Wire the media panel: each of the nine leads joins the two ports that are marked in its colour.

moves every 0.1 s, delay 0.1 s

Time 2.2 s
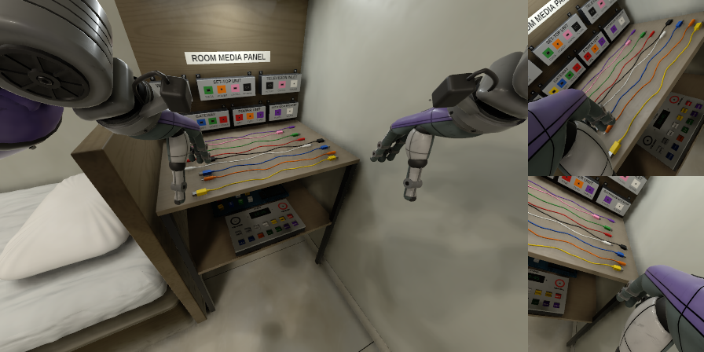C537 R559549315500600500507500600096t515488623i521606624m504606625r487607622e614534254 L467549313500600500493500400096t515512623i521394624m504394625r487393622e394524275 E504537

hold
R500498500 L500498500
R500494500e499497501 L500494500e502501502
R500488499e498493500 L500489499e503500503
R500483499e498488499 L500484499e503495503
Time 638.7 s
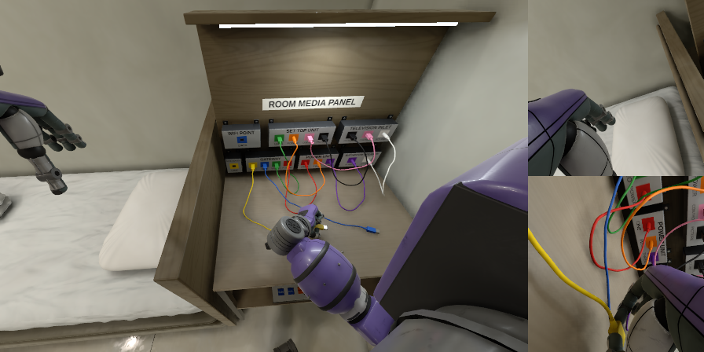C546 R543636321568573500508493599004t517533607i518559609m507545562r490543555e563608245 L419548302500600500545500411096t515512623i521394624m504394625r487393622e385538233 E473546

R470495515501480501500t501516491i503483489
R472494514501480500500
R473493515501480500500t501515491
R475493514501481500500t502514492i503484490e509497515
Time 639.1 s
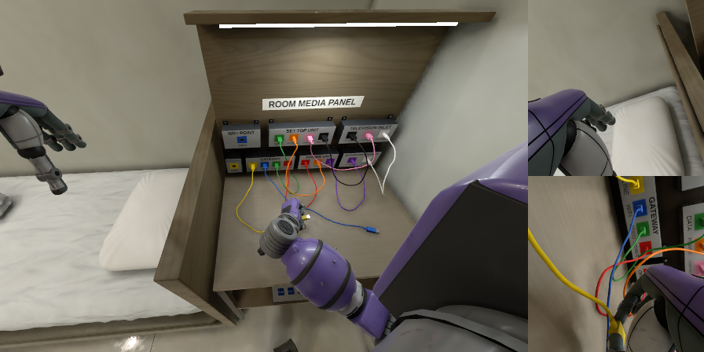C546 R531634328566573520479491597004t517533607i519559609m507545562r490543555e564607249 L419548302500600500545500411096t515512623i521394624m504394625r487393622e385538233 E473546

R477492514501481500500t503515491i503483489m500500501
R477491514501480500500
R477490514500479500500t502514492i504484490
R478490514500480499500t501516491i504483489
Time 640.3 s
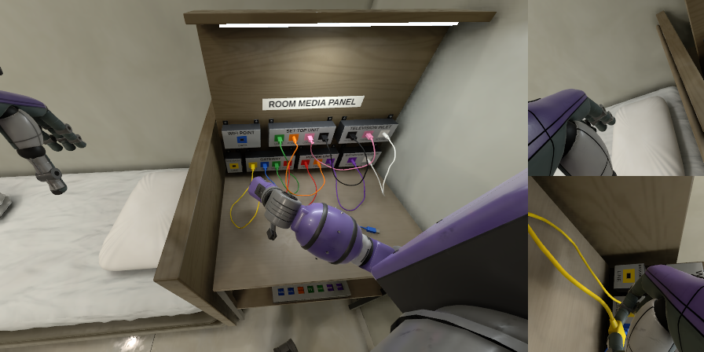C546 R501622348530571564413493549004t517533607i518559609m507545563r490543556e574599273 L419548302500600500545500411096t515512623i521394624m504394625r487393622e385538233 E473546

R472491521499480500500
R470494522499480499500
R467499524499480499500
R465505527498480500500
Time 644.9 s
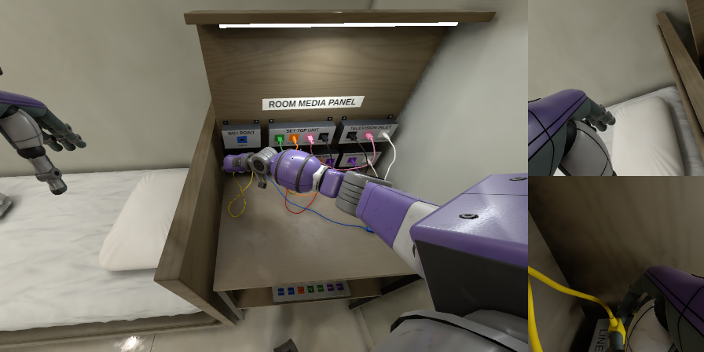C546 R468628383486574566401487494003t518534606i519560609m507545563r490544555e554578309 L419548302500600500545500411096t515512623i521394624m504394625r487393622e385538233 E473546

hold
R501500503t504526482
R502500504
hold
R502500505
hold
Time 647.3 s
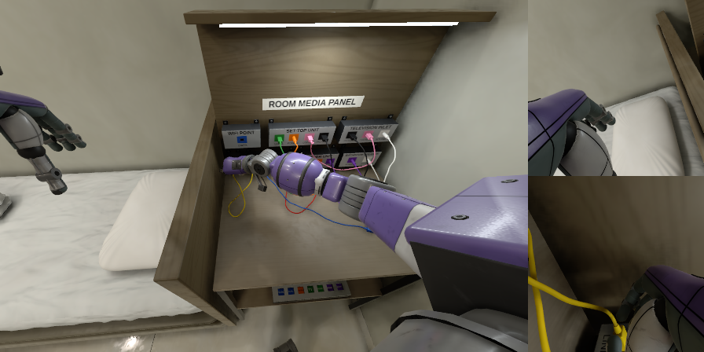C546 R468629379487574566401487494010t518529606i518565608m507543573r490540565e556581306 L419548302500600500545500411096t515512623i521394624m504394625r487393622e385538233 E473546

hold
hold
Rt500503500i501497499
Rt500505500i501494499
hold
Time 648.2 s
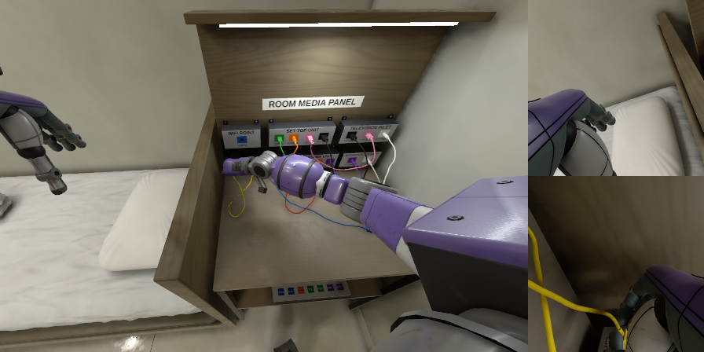C546 R468629378487574566401487494000t518535606i518558608m507544574r490540566e556581306 L419548302500600500545500411096t515512623i521394624m504394625r487393622e385538233 E473546

Rt500502500
Rt500500499i501497499
Rt501506496i502492496m500500498r500500498
Rt500500499i500499500m499500500r500499500
Rt500506498i500495497m500500498r500500498
Rt500505499i500496498m500500497r500500497
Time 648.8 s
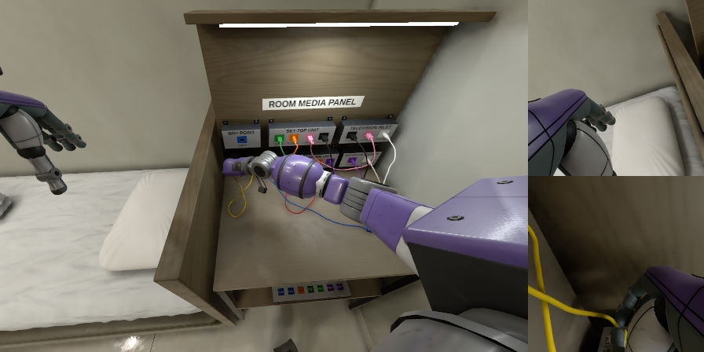C546 R468629378487574566401487494000t518537605i519555607m506544573r490540565e556581306 L419548302500600500545500411096t515512623i521394624m504394625r487393622e385538233 E473546

hold
Rm500500497r500500497
R500500502t500503499i501496498m500500497r500500497
R499500505i500497499m500500497
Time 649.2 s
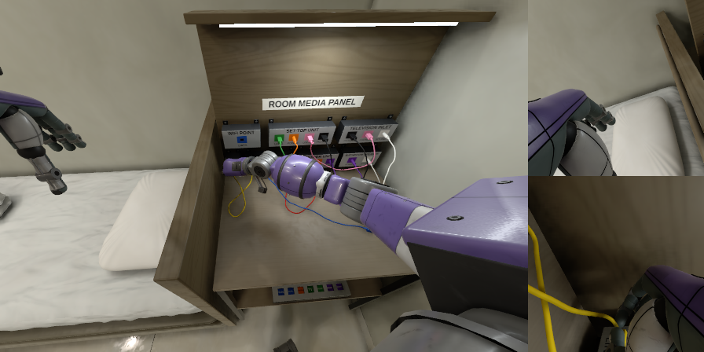C546 R468629378487574566401487494000t518538605i519555607m507544570r490540562e556581306 L419548302500600500545500411096t515512623i521394624m504394625r487393622e385538233 E473546

R499499506t500502499i500498499m500500497r500501497
R499499507t500501500r500501499
R500498508i500499500m499500500r500501500
R499498508t499500500m500500502r500500502
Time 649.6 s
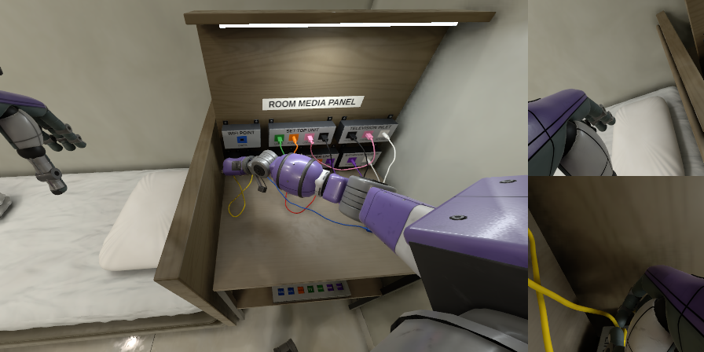C546 R468629379487575565401488494000t519537605i519556607m507544566r490541559e555580307 L419548302500600500545500411096t515512623i521394624m504394625r487393622e385538233 E473546

Rt499501500r500500502
Ri500498500
Rt499503499i500498499
Rm500500499r500500499
R501499505
Ri500497499m500500498r500501498
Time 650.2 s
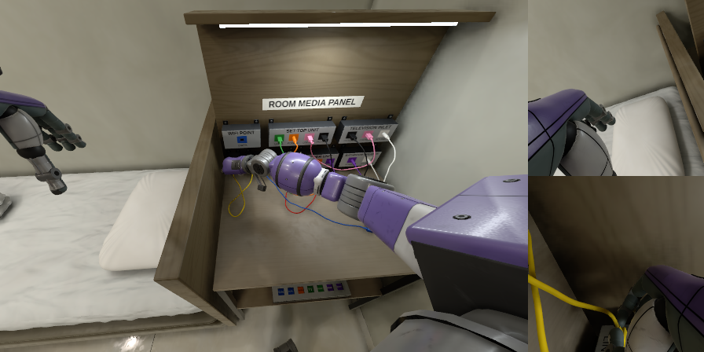C546 R467629380487575565401488494000t519537605i519555607m507544567r490541560e555580308 L419548302500600500545500411096t515512623i521394624m504394625r487393622e385538233 E473546

R502499506t500504499i501496499m500501498r500501498
R502499507t500505499m500500497r500501498
R502499508m500500497r500501498
R502498509m500501498r500501498
R502498510
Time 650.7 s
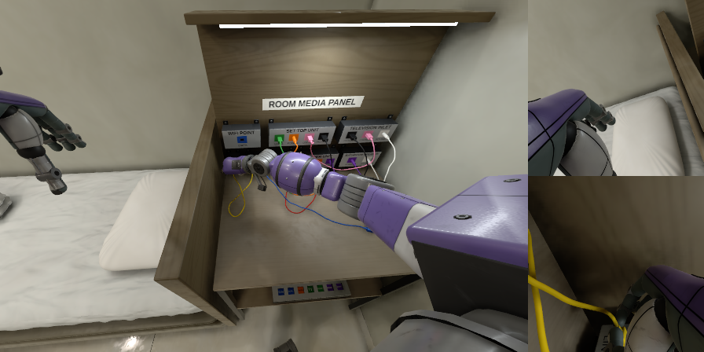C546 R467629380486575565401488494000t519538605i519555607m507544564r490543558e555579308 L419548302500600500545500411096t515512623i521394624m504394625r487393622e385538233 E473546

Rt499504499
Rt499503499
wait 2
R501499506i500497499m500499501r500499501
R501499502t498499500i499502500m500499504r500498504
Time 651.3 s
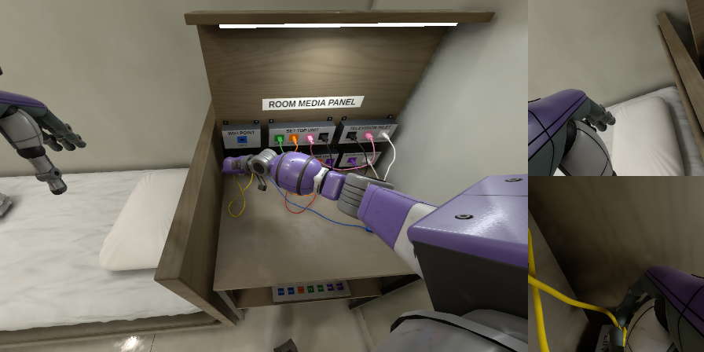C546 R467629380486575565401488493000t519537605i520555606m507545563r490543556e555579308 L419548302500600500545500411096t515512623i521394624m504394625r487393622e385538233 E473546

R500500501t498495502i499506501m500500506r500497507
R500500500t498493502i498508501m500498508r500499505
Rt498492503i498508502m500499507r500499506
R500499501t499493501
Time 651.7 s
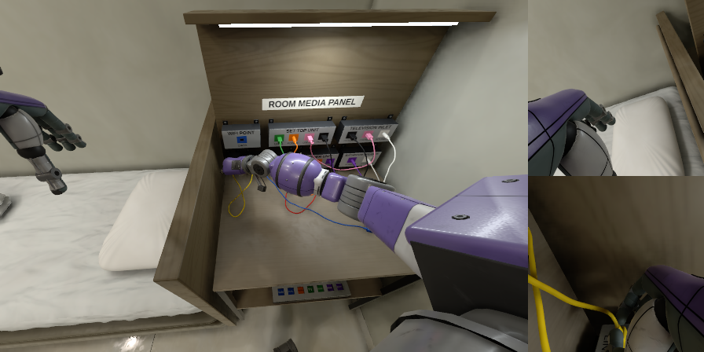C546 R467629380487574566401487494004t518533606i518562607m507543571r490541563e555580307 L419548302500600500545500411096t515512623i521394624m504394625r487393622e385538233 E473546

R500496502t499495500i500501500
R501492501t500500499
R503488501
R503486502t500502500i500499500
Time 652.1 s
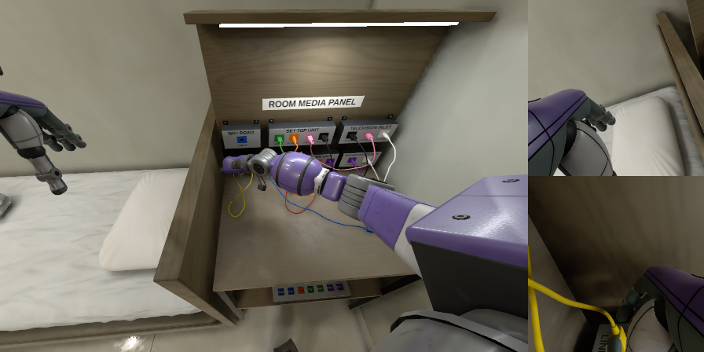C546 R468627380487574566401487494011t517528607i518564608m507543574r490540566e555579307 L419548302500600500545500411096t515512623i521394624m504394625r487393622e385538233 E473546

R503489503
R501494503
hold
hold
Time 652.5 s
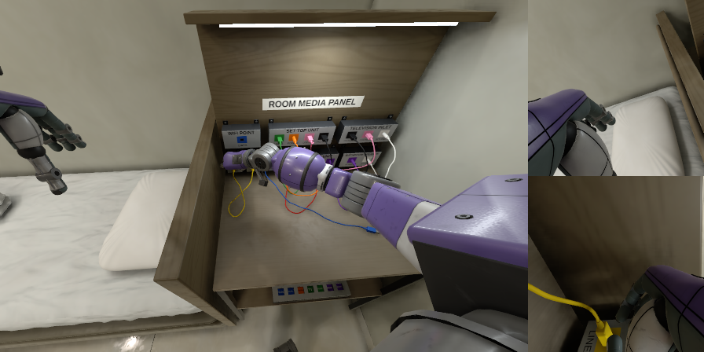C546 R469623381487574566401487494008t517530607i518563608m507543574r490540566e557578308 L419548302500600500545500411096t515512623i521394624m504394625r487393622e385538233 E473546

hold
R502491493t500496500i500505500
R506483486500502500500
R516483474500507500500t500496500
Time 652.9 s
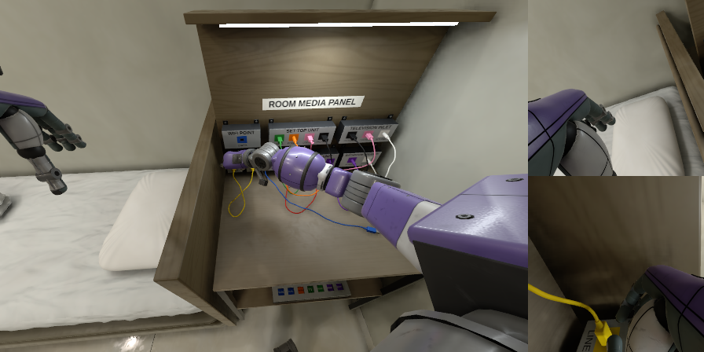C546 R469622380487574565401487494009t517530607i518564608m507543574r490540566e558578308 L419548302500600500545500411096t515512623i521394624m504394625r487393622e385538233 E473546

R526490465499512499500
R538497463499516498500
R543502466499519498500
R545506469500520498500
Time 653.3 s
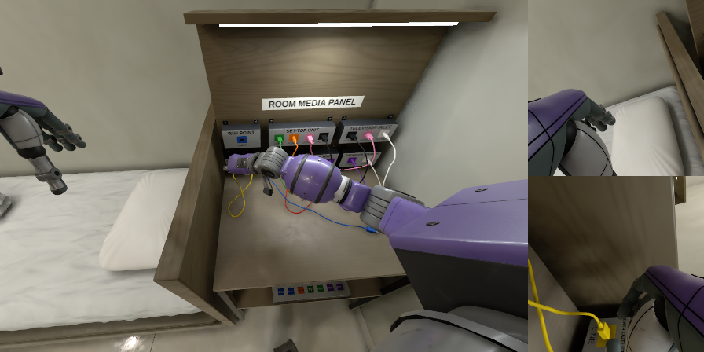C546 R479617368497575566401489509015t517526606i518568608m507543574r490540566e569584299 L419548302500600500545500411096t515512623i521394624m504394625r487393622e385538233 E473546

R544507472500521498500
R542508474499521497500
R538508476499521497500e513510472
R536509477500521497500e509510474
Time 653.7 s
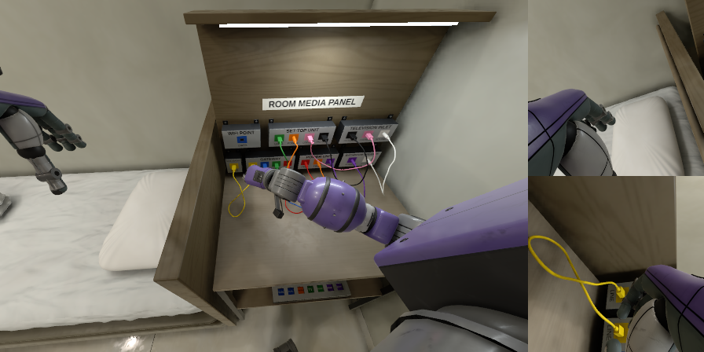C546 R498620356518575563407491536015t517526607i518568608m507543574r490540566e579590285 L419548302500600500545500411096t515512623i521394624m504394625r487393622e385538233 E473546

R534509477500521497500
R531509478499521497500
R530508478499521498500
R528510477500521498500
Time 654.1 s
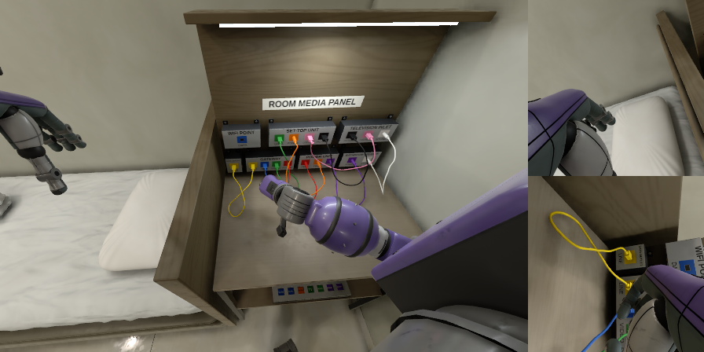C546 R513622346537575555421494562015t517526607i518568608m507543574r490540566e582594275 L419548302500600500545500411096t515512623i521394624m504394625r487393622e385538233 E473546

R528510476500521497500
R527510476500521497500
R527510476500521498500
R528510477500521498500
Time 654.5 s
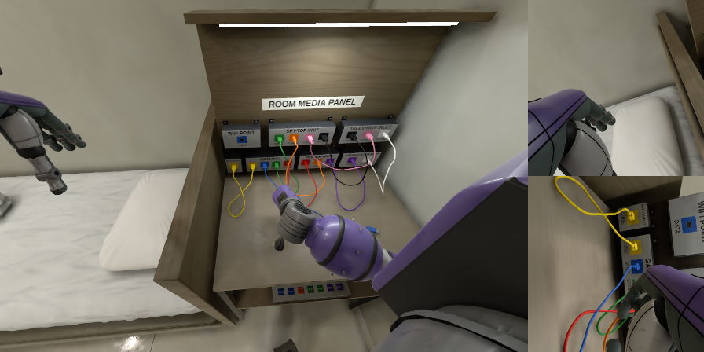C546 R527627335555574539446495584015t517526607i518568608m507543574r490540566e580599262 L419548302500600500545500411096t515512623i521394624m504394625r487393622e385538233 E473546

R530509478500521498500
R534509480500521498500e502502482
R537509483500521499500
R541508488500520499500
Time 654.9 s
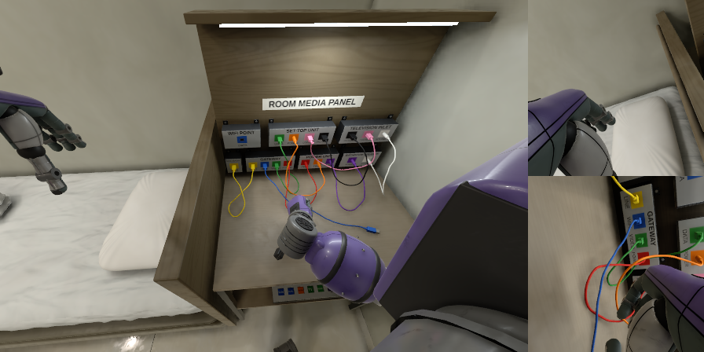C546 R538630327564573524469496595015t517526607i518568608m507543574r490540566e580600255 L419548302500600500545500411096t515512623i521394624m504394625r487393622e385538233 E473546

R544507490500520499500
R549507493501520500500
R554507495501521500500
R557508498500520500500e515490490
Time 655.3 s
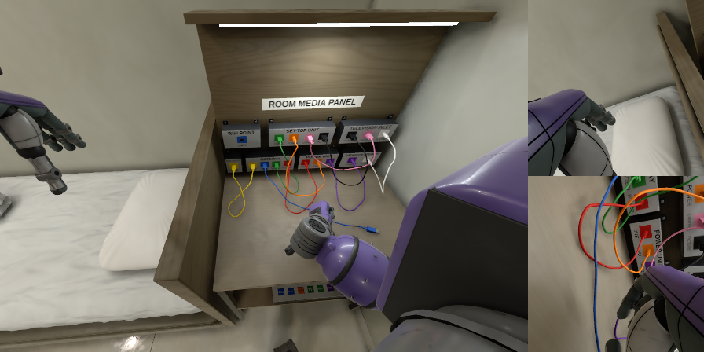C546 R556633321569573505497495600015t517526607i518568608m507543574r490540566e584599249 L419548302500600500545500411096t515512623i521394624m504394625r487393622e385538233 E473546

R555509500500517500500e515490493
R550509501500515500500e513491494
R539511501500511500500
R528511501501507500500
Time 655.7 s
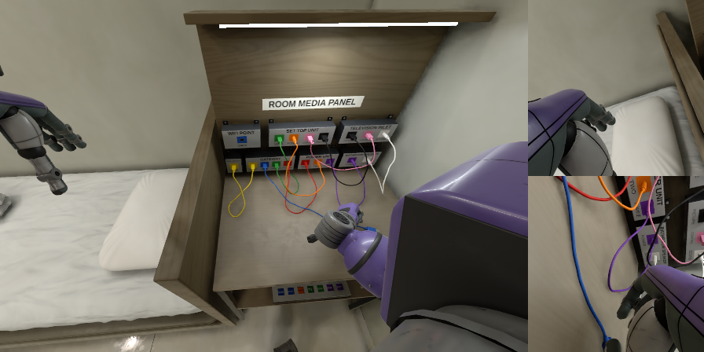C546 R579636320567573488523495597015t517526607i518568608m507543574r490540566e589595245 L419548302500600500545500411096t515512623i521394624m504394625r487393622e385538233 E473546

R518512500
R508508500500501500500
hold
hold
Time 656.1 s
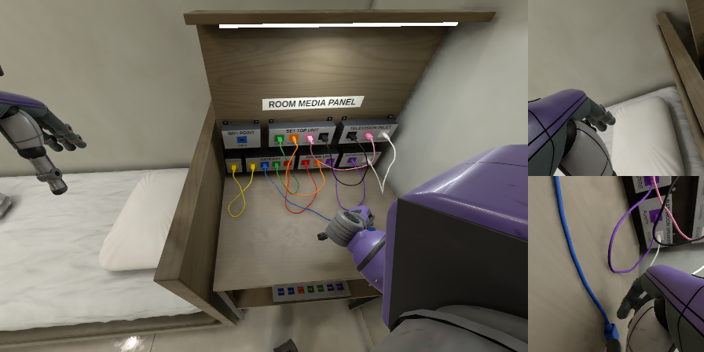C546 R587641320566573484529495596015t517526607i518568608m507543574r490540566e591594244 L419548302500600500545500411096t515512623i521394624m504394625r487393622e385538233 E473546

hold
hold
R508500503500501500500
R515500505500502500500
R515504503
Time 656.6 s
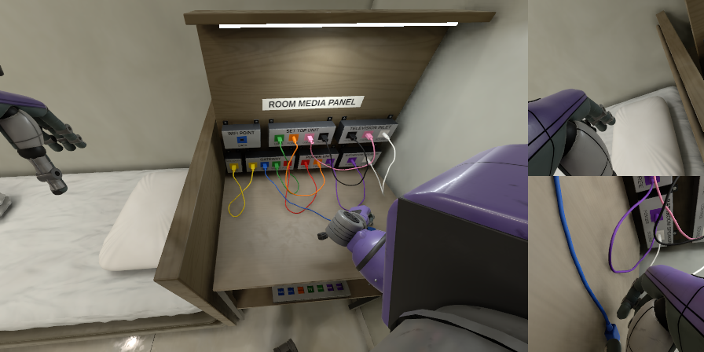C546 R588641321566573483530495595015t517526607i518568608m507543574r490540566e591594244 L419548302500600500545500411096t515512623i521394624m504394625r487393622e385538233 E473546

R509509500
R504511498
R501509499
hold
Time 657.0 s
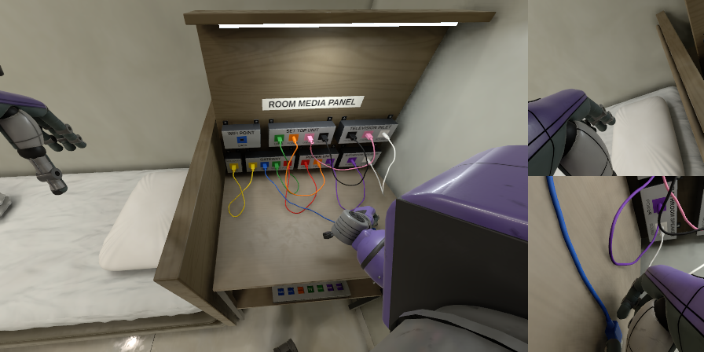C546 R592644321566573482531495595015t517526607i518568608m507543574r490540566e592593243 L419548302500600500545500411096t515512623i521394624m504394625r487393622e385538233 E473546

hold
hold
Rt501505500i500495500
hold
Ri500495500
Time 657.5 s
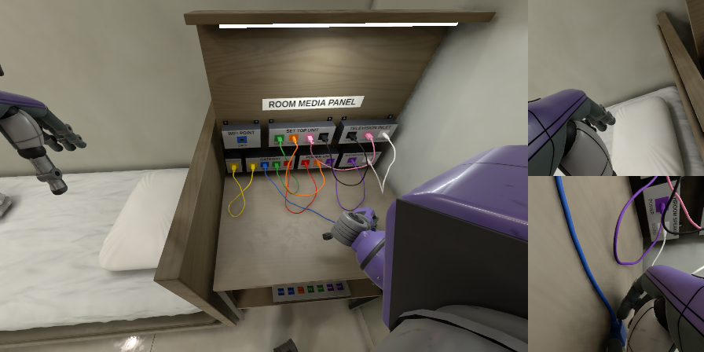C546 R592645321566573482531495595011t516529606i518565608m507543574r490540566e591594243 L419548302500600500545500411096t515512623i521394624m504394625r487393622e385538233 E473546

Ri500495500
Ri500495500
Rt501502501i501495500
Rt501503501i501495500
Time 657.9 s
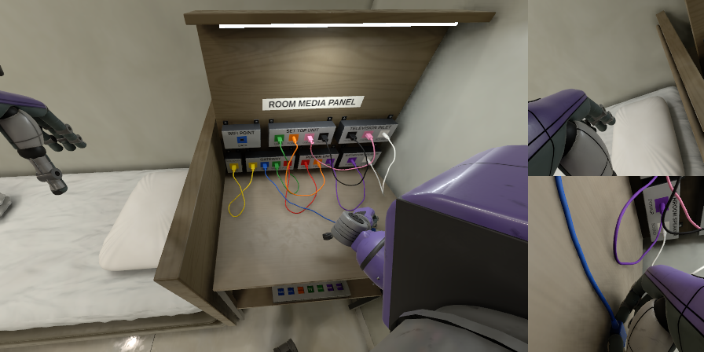C546 R592645321566573483531495595006t517531606i518561608m507543574r490540566e591594243 L419548302500600500545500411096t515512623i521394624m504394625r487393622e385538233 E473546

Rt501500500i500499499
Rt501505497i501494496m500500499r500500499
Rt502510494i502489493m500500497r500500497
R500501500t503514493i503486492
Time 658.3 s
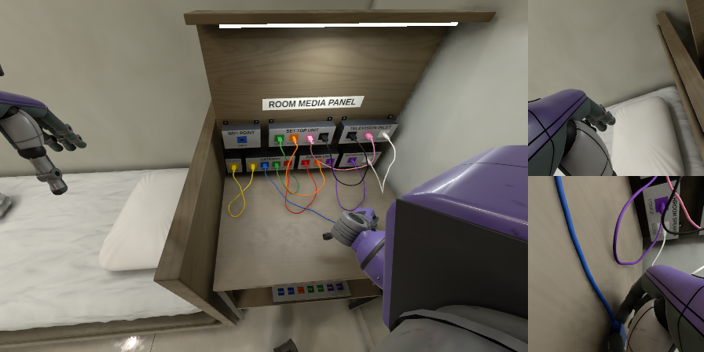C546 R592645321566573483531495595004t517532606i518559608m507543573r490540565e591594243 L419548302500600500545500411096t515512623i521394624m504394625r487393622e385538233 E473546

Rm500500497r500500497
Rt502515493i503484491m500500497r500500497
Rm500500497
Rm500500497r500500497
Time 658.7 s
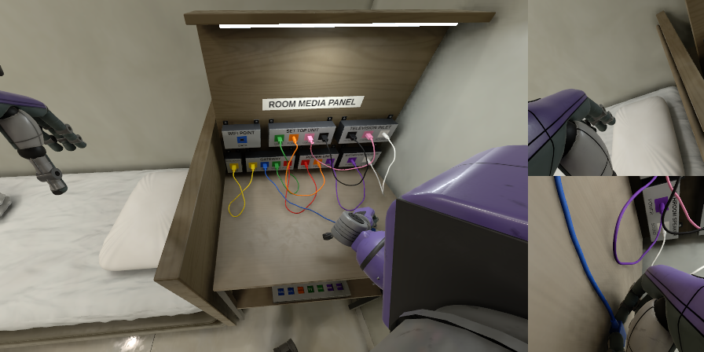C546 R592644321566573483531495595004t517533606i519559608m507543569r490540561e591594243 L419548302500600500545500411096t515512623i521394624m504394625r487393622e385538233 E473546

hold
Rm500500497r500501497
R498497500t503522487i503478485m500500497
R494488501t504527481i504474479r500501498
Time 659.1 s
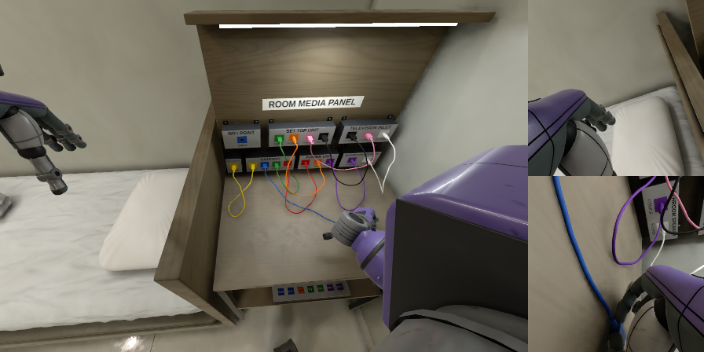C546 R592644321566573483531495595003t517533606i520559608m507544565r490541558e591594243 L419548302500600500545500411096t515512623i521394624m504394625r487393622e385538233 E473546

R484479502500498500500t504526482i504475480m500501498r500501498
R469475503501494500500t504523485i504477483m500501498e499502509
R456478504501489500500t503519489i503480487m500500497r500501498e496504510
R449483505501485500500t503516491i503483489m500501498e492506510
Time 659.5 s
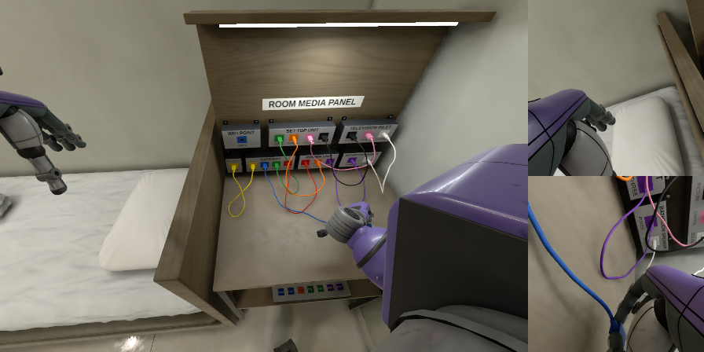C546 R581635322567573489523494597004t517533607i519559609m507544563r490542556e591594246 L419548302500600500545500411096t515512623i521394624m504394625r487393622e385538233 E473546

R445489505502482501500r500501499e490507509
R447494503502481501500r500501500e490506508
R450497503502481501500t502519488i504481487m500500501e491506507
R453499503502481501500t502522486i505478485e492504507
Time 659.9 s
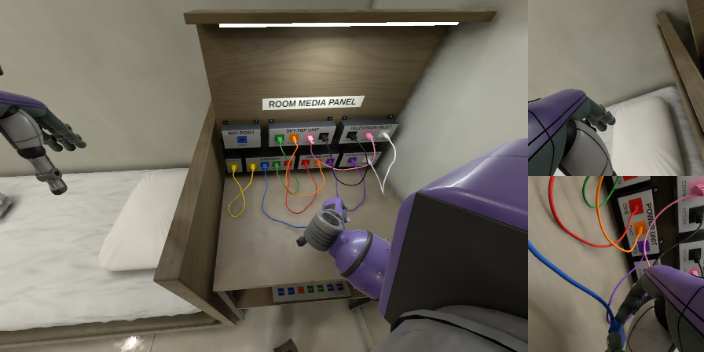C546 R561632325567574506500491600004t518533607i518559609m507545561r490543555e588596249 L419548302500600500545500411096t515512623i521394624m504394625r487393622e385538233 E473546

R456503502502481501500t503524484i506476483e495503506
R457503503502480501500
R461503503502480500500t502520488i504480486m500500499
R463501505502480500500t502522486i505478484
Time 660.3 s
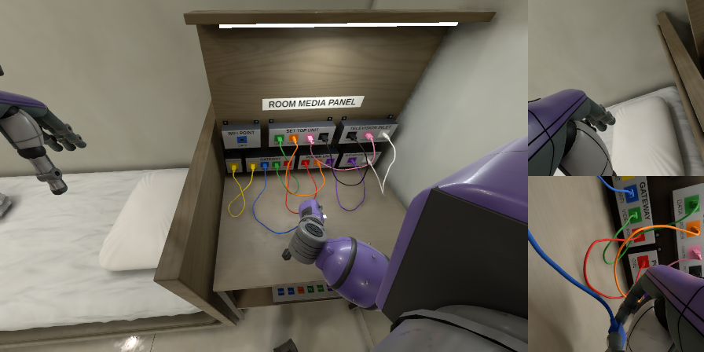C546 R543633327562574526473489596004t518533607i518559609m507545562r490543555e585598252 L419548302500600500545500411096t515512623i521394624m504394625r487393622e385538233 E473546

R465500507501480500500t503524484i506476482m499500500
R466497510501480500500t503527481i506474479m500500501
R468495512501480500500t503524484i505476482
R469492514501480500500t503527481i506474479
